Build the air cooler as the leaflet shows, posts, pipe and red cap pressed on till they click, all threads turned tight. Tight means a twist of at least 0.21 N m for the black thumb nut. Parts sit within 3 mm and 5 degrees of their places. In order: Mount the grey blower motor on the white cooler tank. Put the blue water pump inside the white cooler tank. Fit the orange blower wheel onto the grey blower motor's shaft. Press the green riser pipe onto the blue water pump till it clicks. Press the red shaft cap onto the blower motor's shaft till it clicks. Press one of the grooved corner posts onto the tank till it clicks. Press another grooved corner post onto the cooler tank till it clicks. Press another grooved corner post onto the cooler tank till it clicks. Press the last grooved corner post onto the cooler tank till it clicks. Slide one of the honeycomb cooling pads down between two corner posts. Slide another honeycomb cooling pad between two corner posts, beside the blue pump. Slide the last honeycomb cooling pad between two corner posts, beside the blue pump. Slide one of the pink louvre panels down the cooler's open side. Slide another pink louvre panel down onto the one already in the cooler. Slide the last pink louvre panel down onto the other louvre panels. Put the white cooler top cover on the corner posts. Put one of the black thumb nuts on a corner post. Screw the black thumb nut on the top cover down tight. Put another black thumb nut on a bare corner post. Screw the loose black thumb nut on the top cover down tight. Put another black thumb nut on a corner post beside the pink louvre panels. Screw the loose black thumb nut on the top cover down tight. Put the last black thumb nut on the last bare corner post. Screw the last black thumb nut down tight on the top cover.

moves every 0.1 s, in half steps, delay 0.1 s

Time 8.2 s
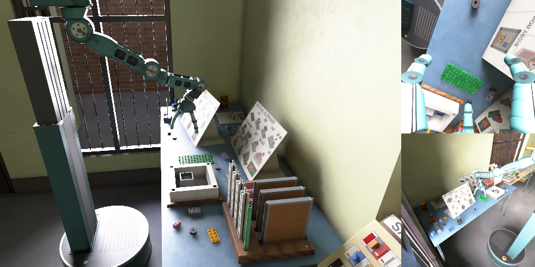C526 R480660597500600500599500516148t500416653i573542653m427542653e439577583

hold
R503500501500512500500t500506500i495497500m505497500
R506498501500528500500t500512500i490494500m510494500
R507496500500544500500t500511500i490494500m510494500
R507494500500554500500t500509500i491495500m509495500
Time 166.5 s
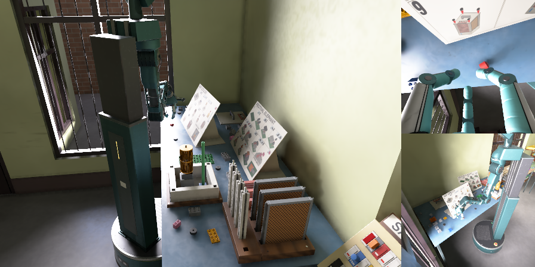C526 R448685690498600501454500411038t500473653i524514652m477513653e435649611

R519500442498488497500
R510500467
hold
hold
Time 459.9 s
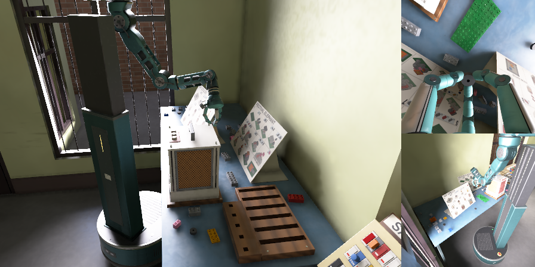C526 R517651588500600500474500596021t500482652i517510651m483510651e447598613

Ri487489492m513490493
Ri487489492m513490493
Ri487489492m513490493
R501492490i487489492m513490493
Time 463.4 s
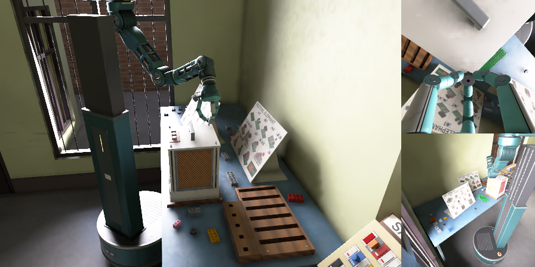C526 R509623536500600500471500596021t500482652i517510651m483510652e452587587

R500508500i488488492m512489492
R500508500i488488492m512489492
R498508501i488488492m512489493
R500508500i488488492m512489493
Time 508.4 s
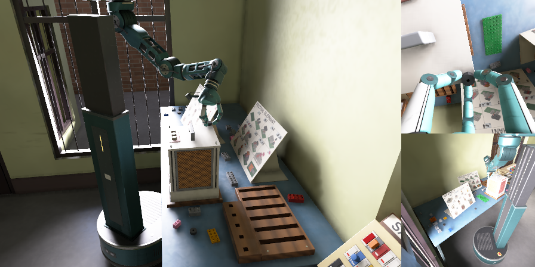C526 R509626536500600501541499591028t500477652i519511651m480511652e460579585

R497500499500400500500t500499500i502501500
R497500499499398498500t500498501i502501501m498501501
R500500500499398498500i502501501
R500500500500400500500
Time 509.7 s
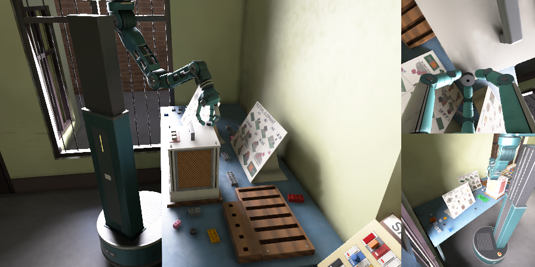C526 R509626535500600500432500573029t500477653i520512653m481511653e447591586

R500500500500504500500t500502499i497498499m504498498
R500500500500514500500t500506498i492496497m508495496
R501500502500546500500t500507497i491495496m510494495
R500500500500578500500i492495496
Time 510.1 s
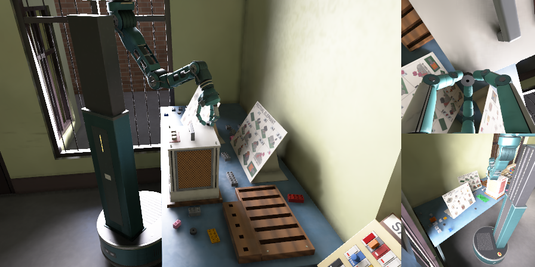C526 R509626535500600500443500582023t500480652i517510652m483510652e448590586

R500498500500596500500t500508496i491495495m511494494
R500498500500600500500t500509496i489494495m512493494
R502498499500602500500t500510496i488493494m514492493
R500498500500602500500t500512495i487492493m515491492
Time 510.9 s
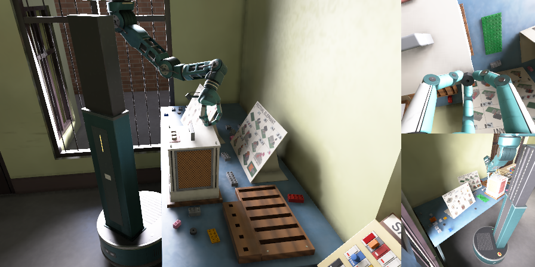C526 R509627536500600501572499569021t500480652i516509651m484509652e465571581

R497498499498560501500t500511495i487492493m514491492
R497498499498524501500m514491492
R497498499500504500500m514491492
Rm514491492
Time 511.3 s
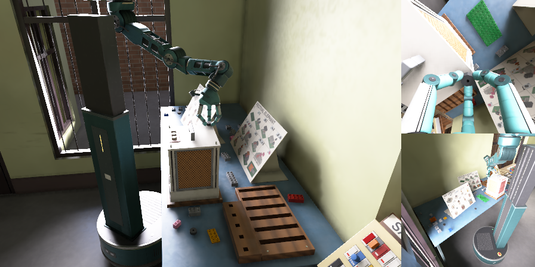C526 R509627536499600500588501547021t500481652i516509651m484509652e469562578

Rt500509496i490494495m511493494
Rt500503499i497498499m504497499
Rt500499500i501500500m499500500
R499498498500494500500t500499500
R499500498500486500500t500498499i501501499m499501499
R500500500502454499500t500497499i501501499m498501499
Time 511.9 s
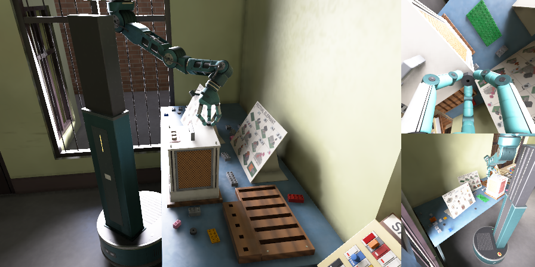C526 R509626535499600500587500549025t500479652i518511652m482510652e469563579

R500500500501420497500t500497500i501501499
R498500501500402500500t500499500
R497500502498400501500
R498500501500400500500t500500501i501501501m498501501
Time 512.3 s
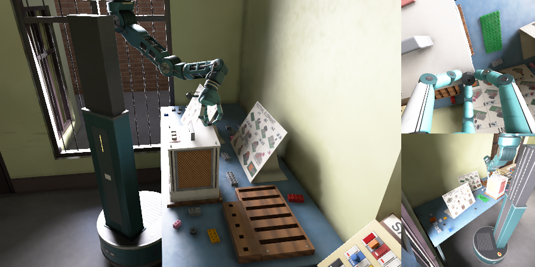C526 R509626535500600501548500587029t500476651i520511651m480511652e460579585

R498502501500400500500t500499501i502501501
R500500500500400500500
R498500501500400500500t500499500
R497500499499400498500t500499500
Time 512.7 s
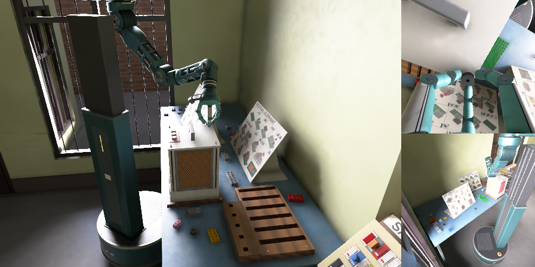C526 R509626536499600500479500598032t500476652i521512652m479512652e452588587

R497500499499406498500
R499500498500440500500
R500500500500476500500
hold
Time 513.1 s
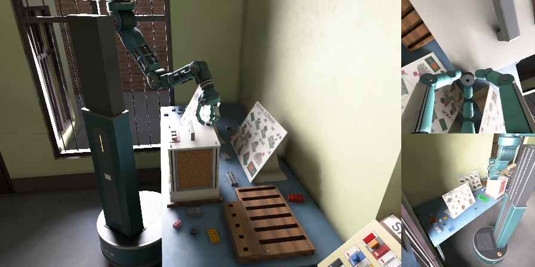C526 R509626535500600500432500573033t500475652i521512652m479512652e447590586

hold
R500500500t500502500i498499500m502499500
Rt500505500i497498500m504498500
R500500500500504500500i496498500
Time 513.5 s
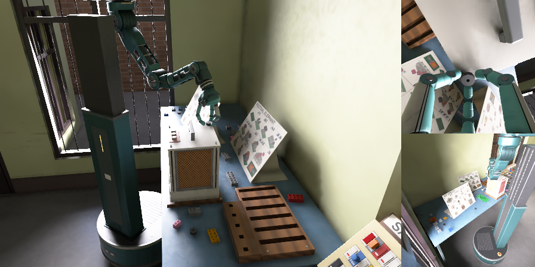C526 R509626535500600500432500573031t500476652i521512652m479512653e447591586

R500500500500514500500t500501500i499499500
R500500500500546500500t500504498i494496497m507496497
R498500501500578500500t500509496i489493494m512493494
R501500502500596500500
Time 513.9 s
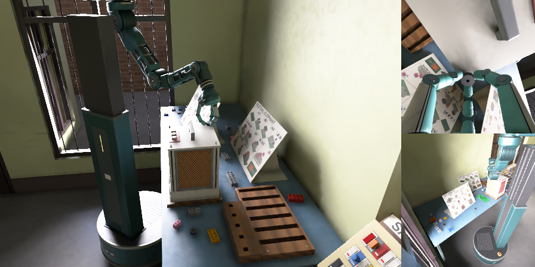C526 R509626535500600500449500586023t500480652i517510651m483510652e450589587

R502498499500600500500t500509496i489494495m513493493
R502498499500602500500t500510495i488493494m514492492
R502498499500602500500t500511495i487492493
R502498499500600500500
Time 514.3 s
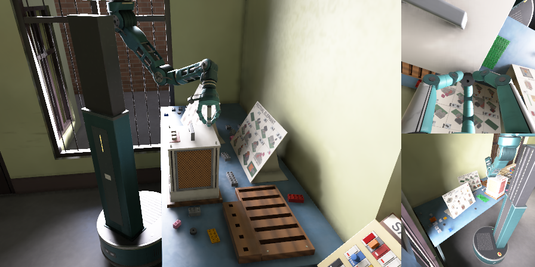C526 R509627536500600500518500598022t500481651i516509651m484509652e458582586

R502498499500600500500
R500498500500598500500
R501498497500592500500
R499498498500562500500t500509496i489493494m513492493
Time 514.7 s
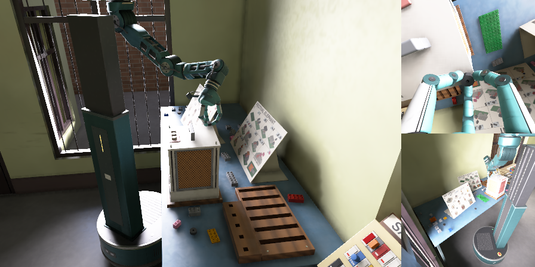C526 R509627536500600500577500563021t500481651i516509651m484509652e467566580

R499498498500528500500t500507497i491495496m510494495
Rt500508497i489494495m512493494
R499498498500500500500t500510496i488493494m513492493
Rt500511495i487492493m514491492
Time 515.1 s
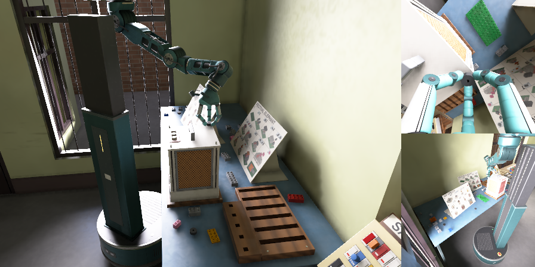C526 R509627536500600500588500547022t500480651i516510651m484509652e469562578

hold
Rt500509496i489493494m512493493
Rt500504499i495497498m505497498
R499498498500498500500t500499500i501500500m499500500
R499498498500496500500t500499500
R500498500500490500500t500498500i501501500m499501500
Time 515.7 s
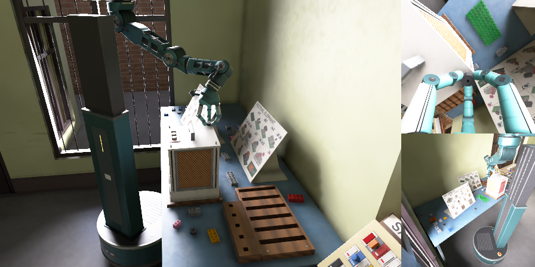C526 R509626535500600500588500548024t500479652i518510652m482510652e469562578

R500500500500462500500t500498500i501501500m498501500
R500502500500426500500
R498502504500406500500i500500499
R498500504500400500500
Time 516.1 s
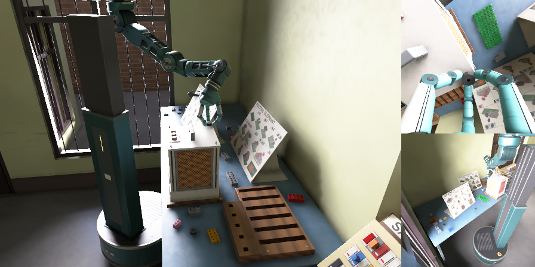C526 R509626535500600500566500575028t500477652i519511652m481511652e463574583

R498500501500400500500t500499500i501501500m499501500
R497500499500400500500t500498500i502501501m498501500
R499500498500400500500i502501501
R499500498500400500500
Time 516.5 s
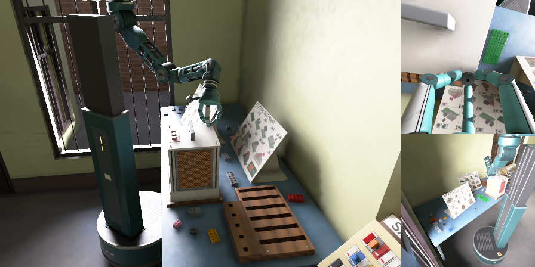C526 R509626536499600500500500600031t500476652i520512652m479512652e454586587

R497500499500400500500
R497500499499402498500
R500500500499432498500
R500500500500470500500i501501500
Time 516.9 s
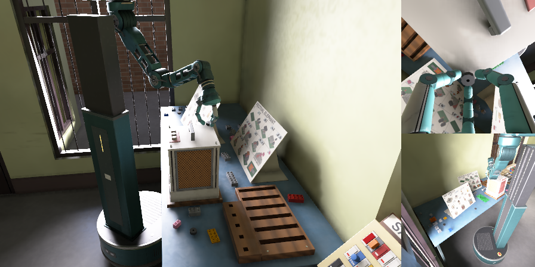C526 R509626535500600499437500577033t500475652i521512652m479512652e447590586

R500500500502494499500
hold
R500500500500500500500
R498500501i499500500m501500500
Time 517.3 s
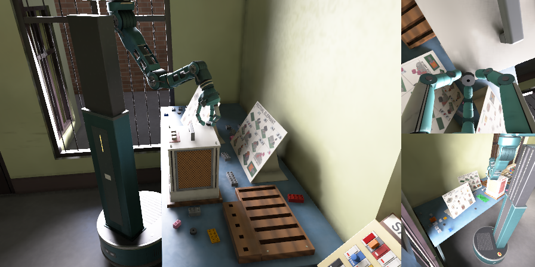C526 R509626535500600500432500573033t500475652i522513652m479512652e447590586

Rt500504500i496498500m504498500
R498500501500502500500
R500500500500504500500i496498500m504498500
R500500500500510500500t500501500i498499499m502499499
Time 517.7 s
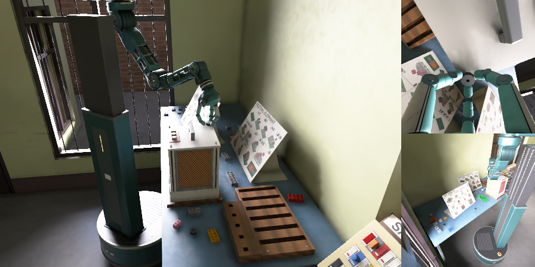C526 R509626535500600500433500574026t500478652i519511652m482511652e447591586

R500500500500538500500t500504498i494496497m507496497
R498500501500572500500t500506497i492496496m508495496
R501500502500594500500t500507497i492495496m509495495
R503500501500600500500t500507497i491495496m510494495
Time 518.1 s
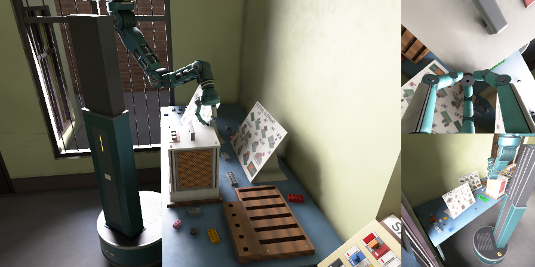C526 R509627535500600500470500595023t500480651i516509651m483510651e451588587

R500498500500602500500t500508497i490494495m512493494
R500498500500600500500t500509496i488493494m513492493
R502498499500600500500t500510496
R502498499500600500500m514492493
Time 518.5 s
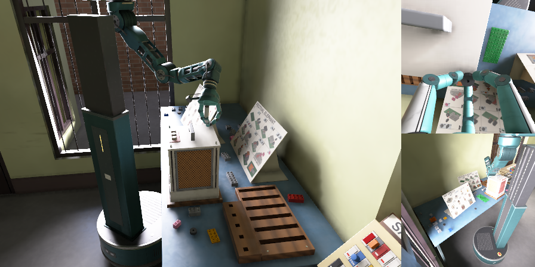C526 R509627535500600500540499592022t500481651i516509651m483510651e460579585

R502498499500598500500
R502498499500594500500
R500498500500570500500
R500498500500534500500
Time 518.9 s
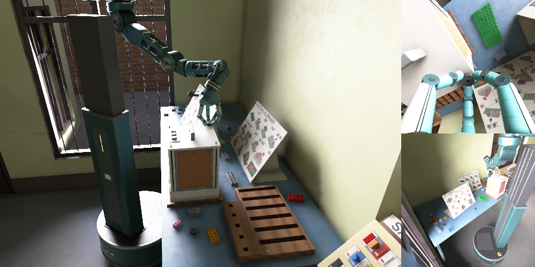C526 R509627536500600500586500550022t500481651i516509651m483510651e468564579

hold
hold
R500498500500500500500
hold
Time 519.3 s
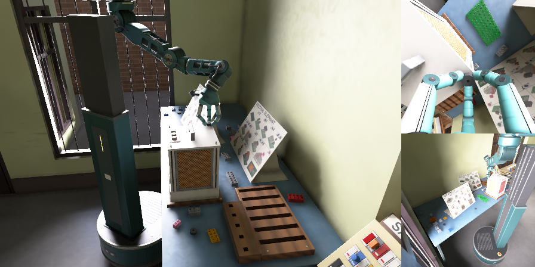C526 R509627536500600500588500547022t500481651i516509651m483510651e469563578

Rt500507497i491495496m510494495
Rt500502499i497499499m503498499
R499498498500498500500t500499500i501500500m499500500
R499498498500494500500t500499500i501501500m499501500
R500500500500484500500t500498500i501501500m498501500
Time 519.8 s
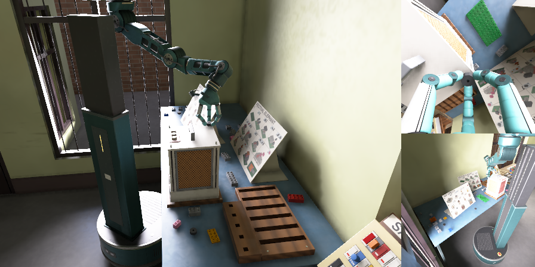C526 R509626535500600500588500548025t500479652i518510652m482510652e469563578

R500500500500452500500
R501502502500420500500
R498500501500402500500
R498500501500400500500
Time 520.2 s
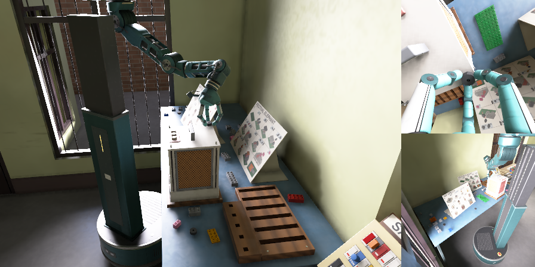C526 R510626535500600500562500578028t500478652i519511652m481511652e463576583

R496500501500400500500
R497500499500400500500
R499500498500398500500
R500500500500398500500i501500500m499500500
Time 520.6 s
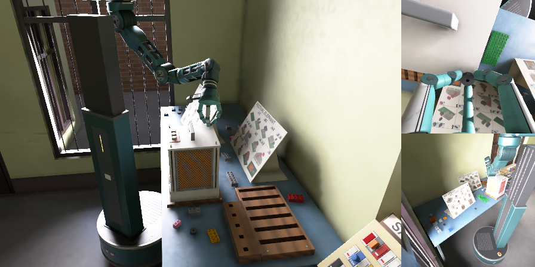C526 R509626535500600501495499600028t500477652i519511652m481511652e453586587

R498500501500400500500t500499500i502501500m498501500
R500500500499410498500
R499500498499444498500
Rt500499500
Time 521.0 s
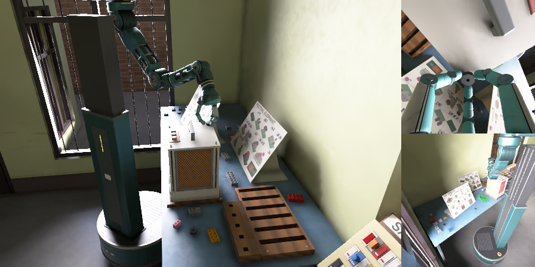C526 R509626535500600500434500576031t500477652i520512652m479512652e447590586

Rt500499501i501501501
R500500500500500500500t500499501
R498500501
R498500501t500499500
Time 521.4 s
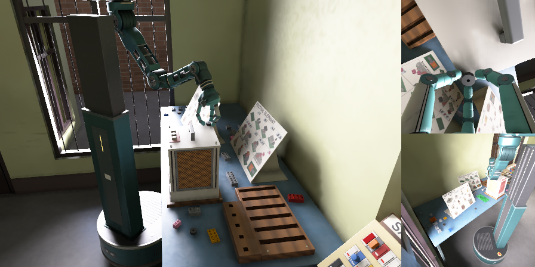C526 R509626535500600500432500573033t500475652i521512652m479512652e447591586

Rt500503500i497498500m502499500
Rt500505500i496497500m503498500
R500500500500502500500t500505500
R500500500500506500500t500501500m501500500
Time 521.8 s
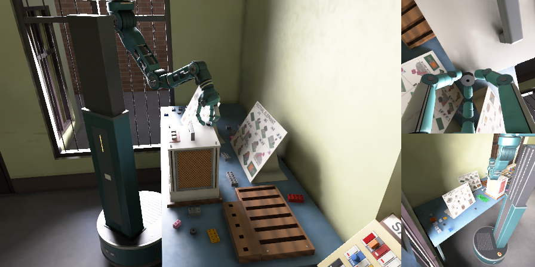C526 R509626535500600500432500573027t500478653i519511653m481511652e447591586

R500500500501516502500t500504498i494497497m505497498
R499500503501548502500t500507496i491495495m508495496
R499500503500580500500t500505498i494496497m506496498
R500500500500598500500t500506498i493496497m507496497
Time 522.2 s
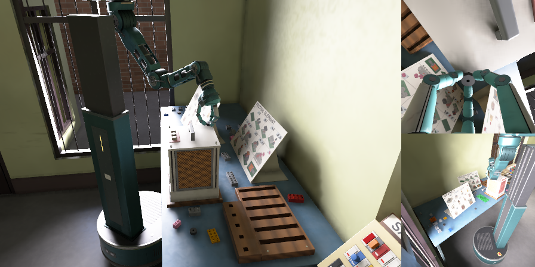C526 R509627535500600500451499587023t500480652i516509651m483510651e450589587

R500498500500602500500t500507497i492495496m508495496
R501498502498602501500t500508496i490494495m510494495
R501498502498600501500t500510496i488493494m511493494
R501498502500600500500t500511495i487492493m513493493
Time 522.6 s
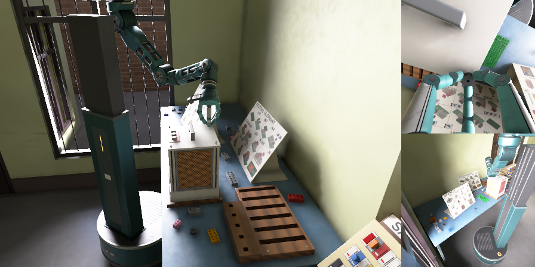C526 R509627535500600500520500598022t500480652i516509652m483510651e458581586

R500498500500600500500i486492492m513492493
R500498500500596500500
R500498500500590500500
R500498500500560500500
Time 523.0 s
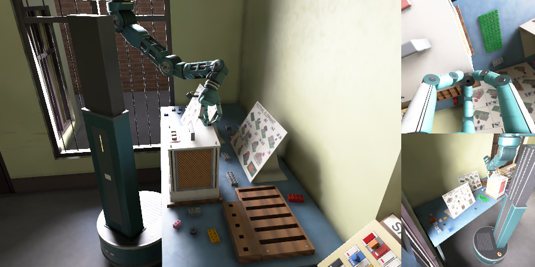C526 R509627535500600500578500563022t500481652i516509651m483510651e467566580

hold
R500498500500504500500
hold
hold
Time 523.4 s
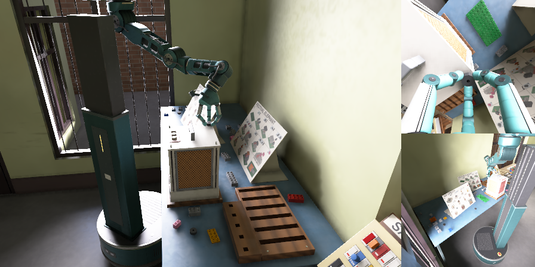C526 R509627535500600500588500547022t500481652i516509651m483510651e469562578

hold
hold
R500496500
R502496499
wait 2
